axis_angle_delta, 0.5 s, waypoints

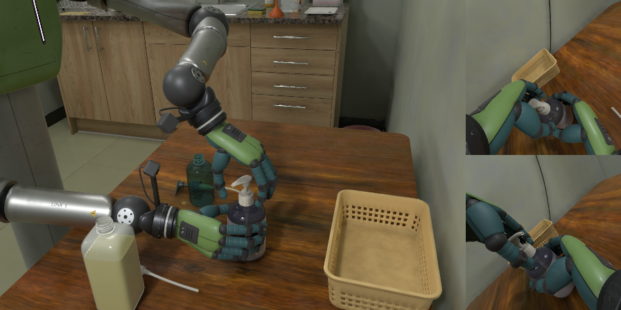R 627 78 827, 42 88 -21, 90 -43 0, 61, tips 18 6 124, 22 81 126, 5 82 126, -12 84 121, -27 82 109. L 617 68 883, 1 -1 -100, -97 -23 -1, 55, tips 15 -11 124, 21 -81 125, 4 -82 125, -13 -83 122, -28 -85 110. Camera 962 -449 1293, -51 73 -46, 83 56 -4

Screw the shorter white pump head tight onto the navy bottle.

right position: 0.0 0.0 -0.4; rotation: 0.25 0.96 -0.06 0.5; gripper: 4.6; thumb: 0.1 3.8 -0.7; index: -0.1 -1.9 -0.3; middle: 0.0 -1.2 -0.2; ring: 0.0 -0.4 -0.1; little: 0.0 -0.1 0.0
left position: 0.2 0.0 0.1; rotation: 0.00 0.00 1.00 59.9; gripper: 5.6; thumb: 0.0 0.0 0.0; index: 0.0 0.0 0.0; middle: 0.0 0.0 0.0; ring: 0.0 0.0 0.0; little: 0.0 0.0 0.0
